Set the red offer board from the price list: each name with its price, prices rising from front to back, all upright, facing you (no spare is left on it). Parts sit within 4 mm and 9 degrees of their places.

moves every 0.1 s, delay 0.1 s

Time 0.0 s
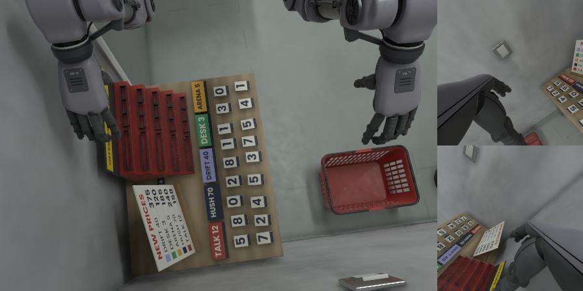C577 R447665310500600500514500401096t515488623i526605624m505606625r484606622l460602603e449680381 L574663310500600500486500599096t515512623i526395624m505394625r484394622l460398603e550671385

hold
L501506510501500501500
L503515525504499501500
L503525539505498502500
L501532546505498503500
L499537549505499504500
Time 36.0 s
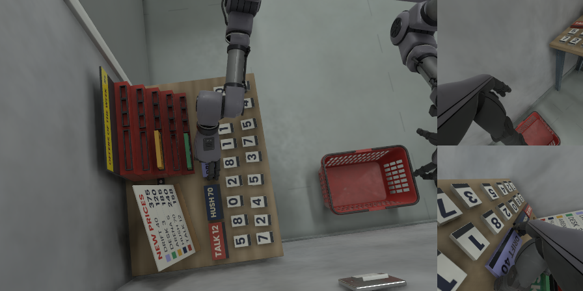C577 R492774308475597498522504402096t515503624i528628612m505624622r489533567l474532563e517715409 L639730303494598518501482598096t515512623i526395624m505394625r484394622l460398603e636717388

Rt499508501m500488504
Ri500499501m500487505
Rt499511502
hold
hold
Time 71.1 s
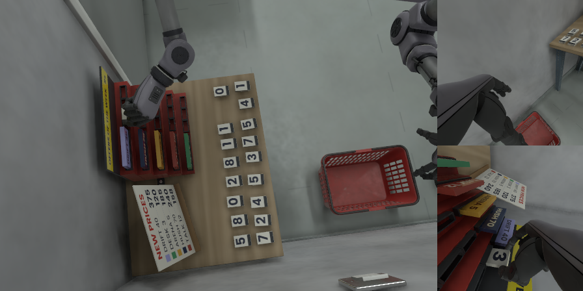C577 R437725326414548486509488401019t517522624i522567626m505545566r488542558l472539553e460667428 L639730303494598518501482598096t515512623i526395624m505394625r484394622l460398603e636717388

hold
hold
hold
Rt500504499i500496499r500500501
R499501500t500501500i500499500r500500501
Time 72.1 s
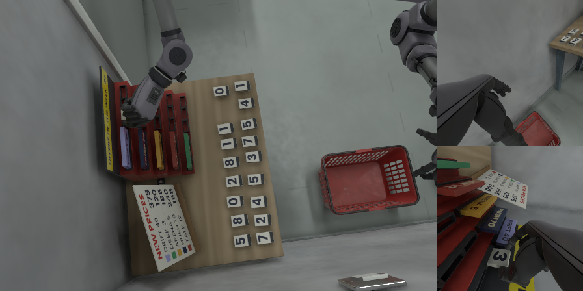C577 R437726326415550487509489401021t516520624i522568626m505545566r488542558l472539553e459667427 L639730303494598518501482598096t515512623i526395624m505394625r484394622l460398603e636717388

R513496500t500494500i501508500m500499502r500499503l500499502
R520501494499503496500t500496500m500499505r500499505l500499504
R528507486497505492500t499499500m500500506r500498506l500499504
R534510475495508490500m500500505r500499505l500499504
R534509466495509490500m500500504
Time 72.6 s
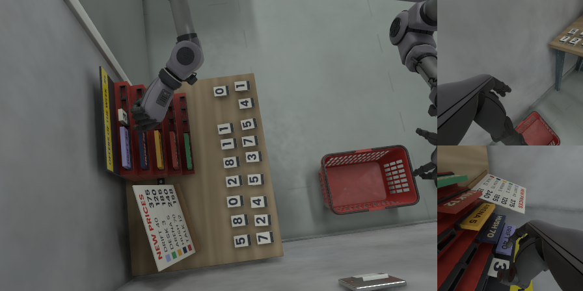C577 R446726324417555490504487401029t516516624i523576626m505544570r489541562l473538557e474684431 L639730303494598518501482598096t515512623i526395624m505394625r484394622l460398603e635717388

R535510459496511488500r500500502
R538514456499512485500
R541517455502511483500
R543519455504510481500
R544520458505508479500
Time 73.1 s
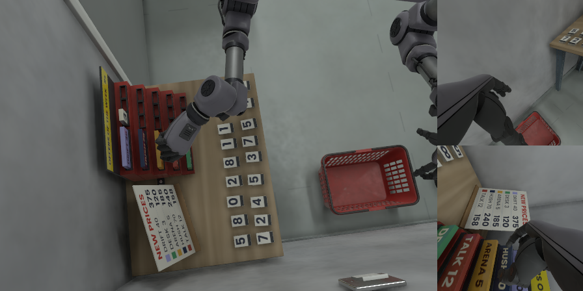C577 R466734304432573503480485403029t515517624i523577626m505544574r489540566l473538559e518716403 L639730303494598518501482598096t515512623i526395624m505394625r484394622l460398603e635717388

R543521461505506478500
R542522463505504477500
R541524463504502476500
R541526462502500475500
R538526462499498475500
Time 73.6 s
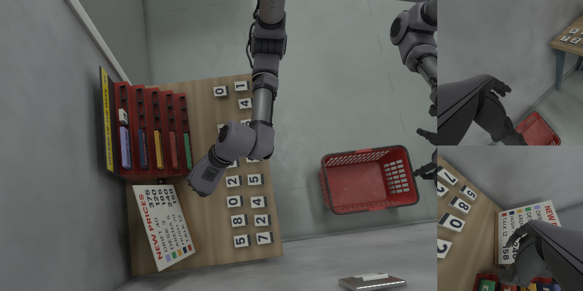C577 R491746283467593517469506405029t515517624i523577626m505544574r489540566l473538559e535716374 L639730303494598518501482598096t515512623i526395624m505394625r484394622l460398603e635717388

R537527461497496475500
R535526459494494474500
R535525458492493475500
R535523458491492476500
R534521459491492478500
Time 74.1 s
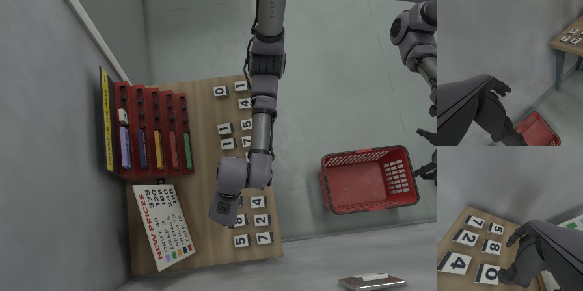C577 R513760262511599511482513403029t515517624i523577626m505544574r489540566l473538559e532711358 L639730303494598518501482598096t515512623i526395624m505394625r484394622l460398603e636717388

R530519463492493481500
R524516470493494486500
R518512480495495492500
R511508488497497496500
R506505495
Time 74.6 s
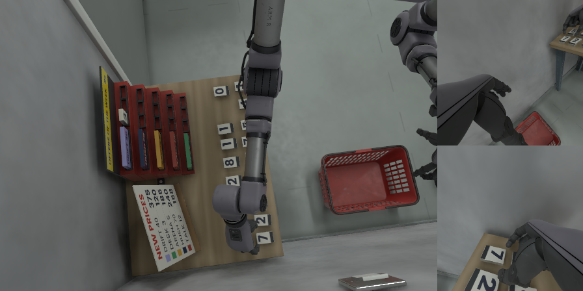C577 R530769244538592504498505400029t515517624i523577626m505544574r489540566l473538559e528703343 L639730303494598518501482598096t515512623i526395624m505394625r484394622l460398603e636717388

R502502498499500499500
hold
hold
R499500500500500500500
hold
R499503500t500503500i500497500
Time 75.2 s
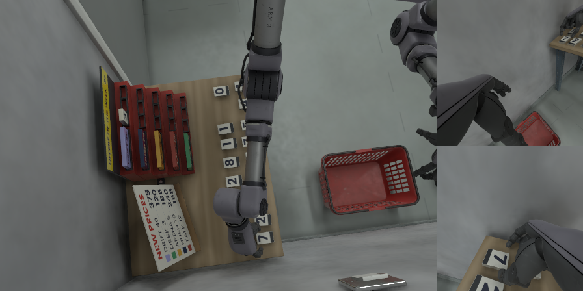C577 R532770243540591503499504400029t515517624i523577626m505544574r489540566l473538559e528702341 L639730303494598518501482598096t515512623i526395624m505394625r484394622l460398603e636717388

R499508499t500505500i500495500
R499511499i500495500
R500508499t500504500i500495500
R500504500t500504500i500495500
Rt500504500i500495500
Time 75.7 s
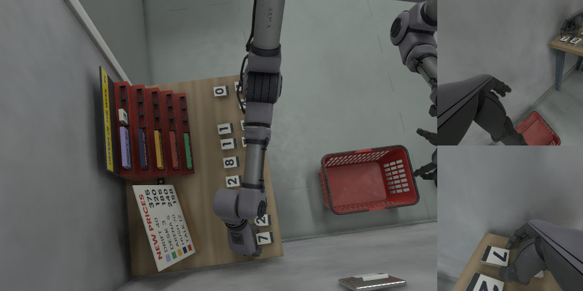C577 R531774242540591503499504400021t515521625i523570626m505544574r489540566l473538559e528701339 L639730303494598518501482598096t515512623i526395624m505394625r484394622l460398603e636717388

Rt499505500i499495500
Rt500502500i500498500
R500499501t500507498i500494498m500500499r500500499
R500491501t500512497i499490497m500500497r500500497l500500498
R496483504501501501500t500510498i499491497
R484479512504505505500t501506499i500495499m500500497r500500497l500500497
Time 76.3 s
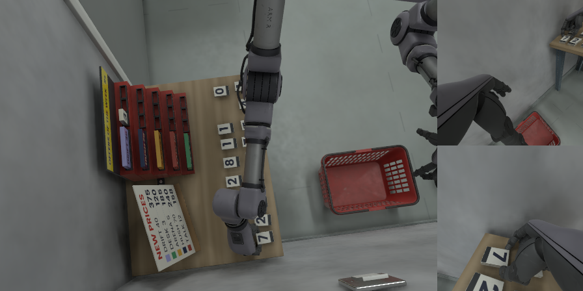C577 R531772242540591503499504400018t515523624i522567626m505544573r489540565l473538559e528701340 L639730303494598518501482598096t515512623i526395624m505394625r484394622l460398603e636717388

R472478522507508510500t502507499i499493498m500500497r500500497
R464476531509510515500t502508499i499492498m500500497l500500498
R461474535509511519500t502510498i499491497m500500497r500500497l500500498
R461473537509511523500t502511498i499490497m500500497r500501497l500500498
R461472537509510525500t502512498i499488497m500500497l500501498
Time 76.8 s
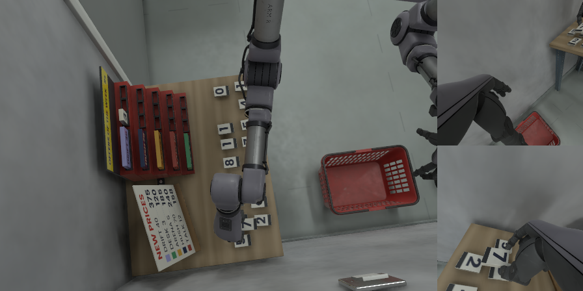C577 R516760255521597509482513402018t515523624i522567625m505544568r489540560l473538555e529709352 L639730303494598518501482598096t515512623i526395624m505394625r484394622l460398603e636717388

R462471538509510527500t502513497m500500497r500501498l500501498
R464472539508509528500m500500497r500501498l500501498
R465473540507508529500m500501498
R465474541505507529500i499487496m500501498r500501499l500501499
R465475542503505530500
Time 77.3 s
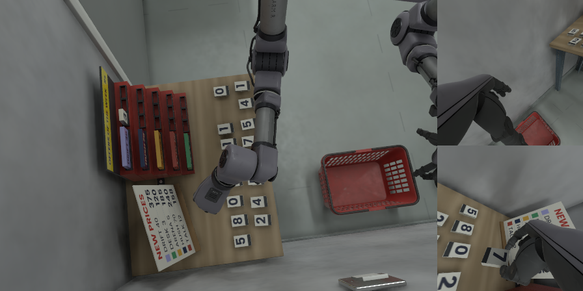C577 R494745276476595522459510409017t514524624i522567626m505544564r488542556l473539552e535713363 L639730303494598518501482598096t515512623i526395624m505394625r484394622l460398603e636717388

R464476544502503530500
R465479544501500529500
R464481547500498530500
R464484550499495529500
R465486552498491528500
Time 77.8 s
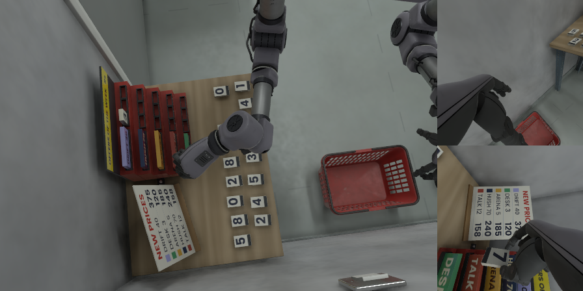C577 R471730301429567523457485411017t514523624i522566625m505545562r488542556l472540551e531718392 L639730303494598518502482598096t515512623i526395624m505394625r484394622l460398603e636717388

R466490553498487525500t504513497l500501499
R465493556499483523500
R464497555501481519500
R463499550503481517500
R462497539503484514500
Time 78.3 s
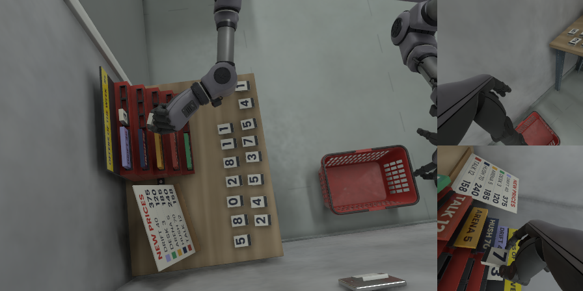C577 R452725329406533498492471404018t516523624i522567625m505545562r488542556l472540551e493696435 L639730303494598518502482598096t515512623i526395624m505394625r484394622l460398603e636717388

R465494526501488511500
R474493514499492508500
R483494507499496505500
R491497503500498503500t501511498i499489497
R496499501t500507499i499493498
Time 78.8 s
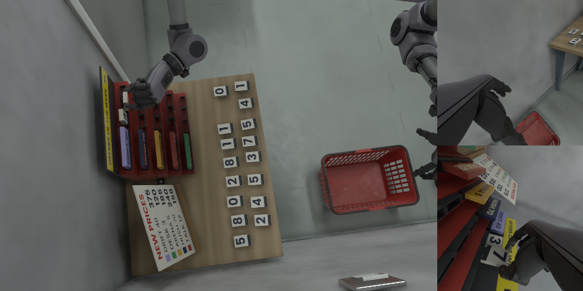C577 R438722338403518482513472405018t516523624i522567625m505545562r488542556l472540551e470674437 L639730303494598518502482598096t515512623i526395624m505394625r484394622l460398603e636717388

Rt500505499i499495498m500500501r500500501l500499501
Rt501506499i499495499m500500502l500499502
Rm500499503r500500502
hold
R500500500499501501500
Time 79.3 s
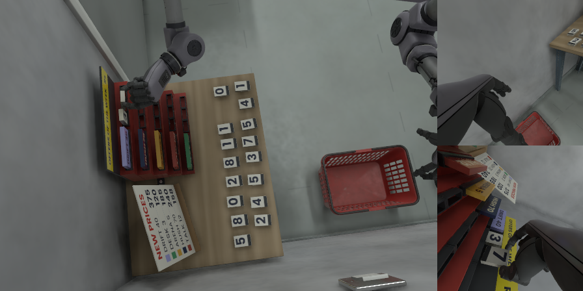C577 R437721338403517481514473405018t515523624i522567626m505545564r488542557l472540552e469673436 L639730303494598518501482598096t515512623i526395624m505394625r484394622l460398603e636717388

R501502500498502504500
R503504500498502505500
R502506501
R500505501501500500500
R498504498505500498500
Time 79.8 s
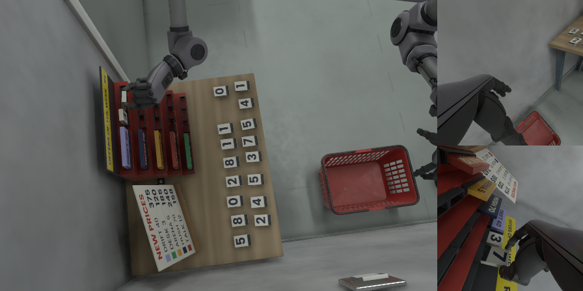C577 R438723338402512483513471405018t516523624i522567626m505544565r488543558l472540552e474678437 L639730303494598518501482598096t515512623i526395624m505394625r484394622l460398603e636717388

R497503495508499496500
R497502495508499494500
R496501497506500492500
R497502499504500492500i499494498r500499501l500500501
R498502499503500494500
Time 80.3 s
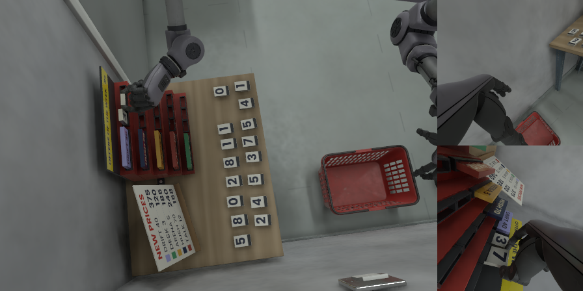C577 R436725337404522484512481403018t515523624i522567626m505544565r488543558l472540552e469674436 L639730303494598518501482598096t515512623i526395624m505394625r484394622l460398603e636717388

R499501499
hold
hold
hold
Rt501504499i500497499
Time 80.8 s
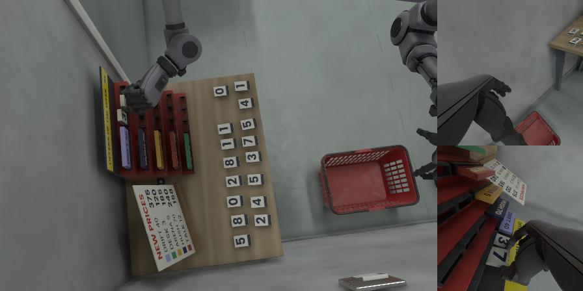C577 R436725337405527485511483402018t515523624i522567625m505544565r488542559l472540553e467672435 L639730303494598518501482598096t515512623i526395624m505394625r484394622l460398603e636717388

R500501500t500501500i500499500
Rt500499500i500501500
hold
R501500500t500499500i500501500
R503499501t500499500i500501500
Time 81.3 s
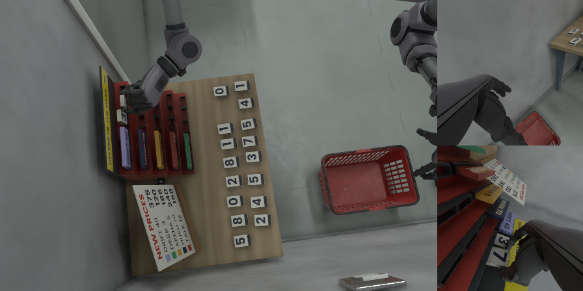C577 R436726337405527485511483402020t515521624i522568625m505544565r488542559l472540553e467672435 L639730303494598518501482598096t515512623i526395624m505394625r484394622l460398603e636717388

R508497501t500496500i500504500
R513497500500501499500t500495500i500507500m500500504r500499503l500499502
R524505493500505495500t500496500m500500506r500499505l500499504
R534513483500510490500m500500506r500499505l500499504
R541514469499515487500m500500505r500500504l500499504
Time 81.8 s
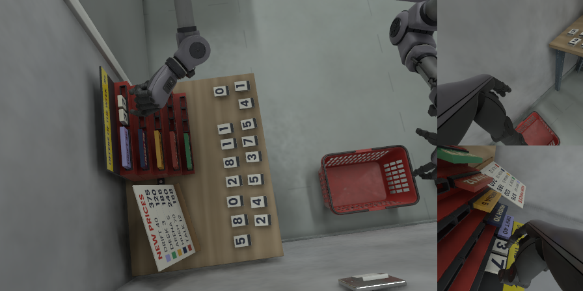C577 R443727335406532490505483402028t515516624i523575625m505544570r489540563l473539556e475679438 L639730303494598518502482598096t515512623i526395624m505394625r484394622l460398603e636717388

R541511458498517486500i500501500r500500502
R541512450500518482500
R542515449502517478500t500501500
R545517449503515473500r500500501
R547519451502512471500
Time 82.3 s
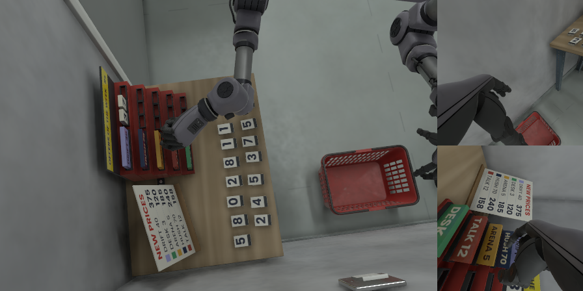C577 R469736311426564520466491406029t515516624i523576625m505544574r489540566l473538559e529717402 L639730303494598518501482598096t515512623i526395624m505394625r484394622l460398603e635717388

R547521454501507469500
R545522457500503468500
R544523457497500467500
R541524457495498468500
R541527458493496468500
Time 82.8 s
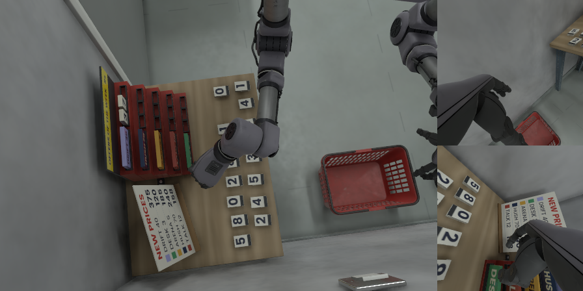C577 R493748290469592523461510408028t515517624i523576625m505544574r489540566l473538559e539716378 L639730303494598518501482598096t515512623i526395624m505394625r484394622l460398603e635717388

R540527458491495468500
R542528458489493469500
R541527458488491471500
R539527462488491474500
R534524466489492478500
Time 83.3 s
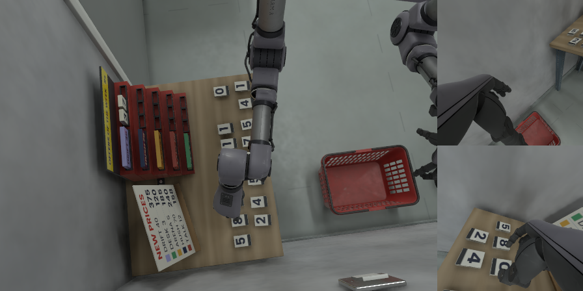C577 R518763267521597508481512403028t515517624i523576625m505544574r489540566l473538559e534714366 L639730303494598518501482598096t515512623i526395624m505394625r484394622l460398603e636717388

R524519476491494485500
R515513484494496491500
R508509492496498495500
R504505496
hold
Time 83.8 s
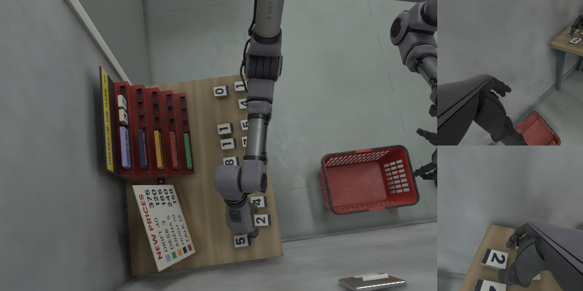C577 R530770256540591500492504400028t515517624i523576625m505544574r489540566l473538559e530711358 L639730303494598518501482598096t515512623i526395624m505394625r484394622l460398603e636717388

hold
hold
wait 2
R499501501
hold
hold
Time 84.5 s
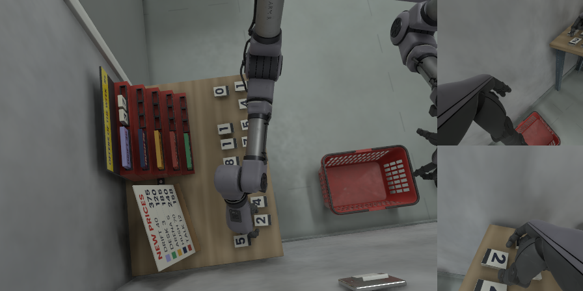C577 R529770256540592500491504400028t515517624i523576625m505544574r489540566l473538559e530711358 L639730303494598518501482598096t515512623i526395624m505394625r484394622l460398603e636717388

hold
R501506501t500502500i500498500
R501510501t500505500i500496500
R501509501i500496500
R500505500t500504500i500496500
Rt500504500i500496500
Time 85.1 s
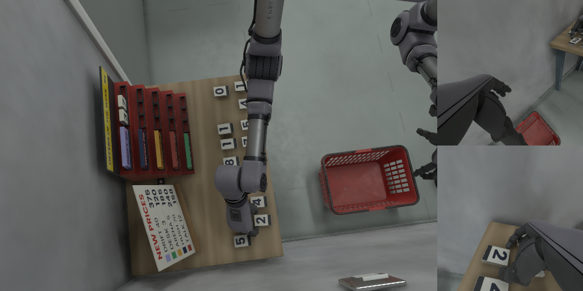C577 R530773257540591500491504400023t515520624i523573625m505544574r489540566l473538559e530711358 L639730303494598518501482598096t515512623i526395624m505394625r484394622l460398603e636717388

Ri500496500
Rt500505500i500496500
R501500500t499506500i499496500
R501493500i500498500
R498485502t500505499i500496499r500500499
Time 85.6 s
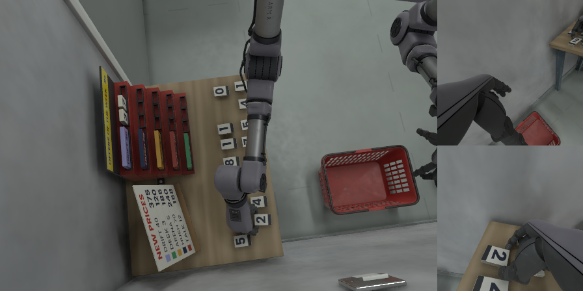C577 R530773257540592500491504400019t515522625i522568626m505544574r489540566l473538559e530711358 L639730303494598518501482598096t515512623i526395624m505394625r484394622l460398603e636717388

R488478509501503505500t501508498i499491498m500500497r500500497l500500498
R476476519504507511500t502507498
R467474528505510518500t502508498i499491497m500500497r500500497l500500497
R461473534505510523500t502510498i499490497m500500497r500500497
R458473538505509527500t502511498i499489497m500500497l500500498
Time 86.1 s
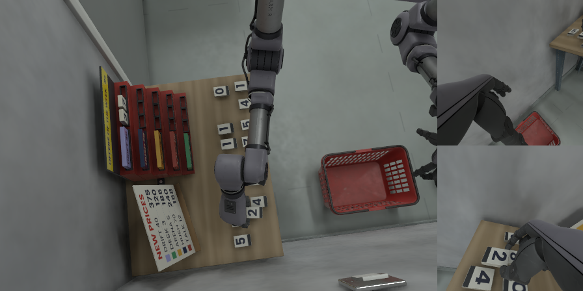C577 R518761266522598501480505402017t515523624i522567625m505544571r489540563l473538557e533715368 L639730303494598518501482598096t515512623i526395624m505394625r484394622l460398603e636717388

R458473539505509529500t502513497i499489497m500500497r500500497l500500498
R460474539504508529500m500500497l500500498
R461474540503506530500m500500497r500501497l500501498
R461474541502505529500i499488497m500500497r500501497l500501498
R462473541500505529500
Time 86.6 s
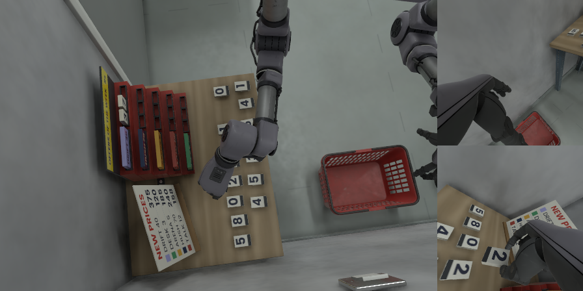C577 R497748284476597506466497406017t515524624i522567625m505544566r488541559l473538554e538716380 L639730303494598518501482598096t515512623i526395624m505394625r484394622l460398603e636717388

R462472542498504529500m500501498r500501498l500501498
R462472543497502528500
R462473544496499528500
R462476545496495528500
R459484547497489528500
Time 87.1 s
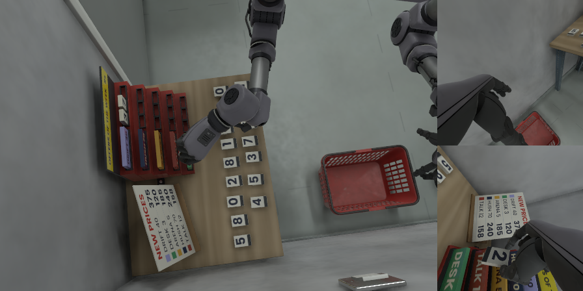C577 R475733306433574504468476409017t515524624i522567625m505545563r488542556l472539551e533716404 L639730303494598518502482598096t515512623i526395624m505394625r484394622l460398603e636717388

R457493546499484526500
R459502538503483521500
R462507527505486516500
R470507517505491511500t503510498i499490497m500500499r500501500l500501499
R479505510503495507500t503508498i499491497
